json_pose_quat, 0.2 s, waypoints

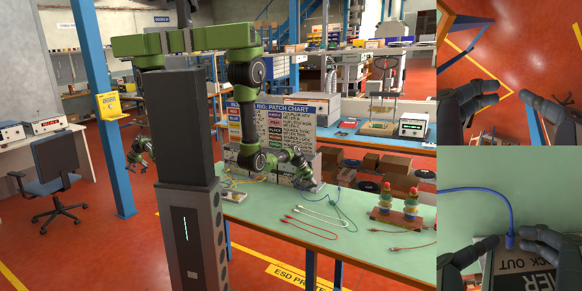R 433 -412 29, 23 6 -97, 16 98 10, 27, tips 0 -23 129, 12 21 130, -12 22 130. L 302 560 113, 25 11 -96, -42 91 0, 27, tips 0 22 130, 12 -22 131, -12 -21 131. Base. Camera -1105 -549 838, 88 35 -33, 34 -94 -9
{"right": {"position": [0.433, -0.412, 0.029], "rotation": [0.115, 0.085, 0.989, 0.040], "gripper": 0.027, "thumb": [0.000, -0.023, 0.129], "index": [0.012, 0.021, 0.130], "middle": [-0.012, 0.022, 0.130]}, "left": {"position": [0.302, 0.560, 0.113], "rotation": [0.136, -0.213, 0.967, 0.029], "gripper": 0.027, "thumb": [0.000, 0.022, 0.130], "index": [0.012, -0.022, 0.131], "middle": [-0.012, -0.021, 0.131]}, "base": [0.000, 0.000, 0.000]}

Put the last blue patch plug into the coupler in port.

{"right": {"position": [0.432, -0.412, 0.036], "thumb": [0.000, -0.022, 0.129], "index": [0.012, 0.022, 0.131], "middle": [-0.012, 0.023, 0.130]}, "left": {"thumb": [0.000, 0.023, 0.130]}}
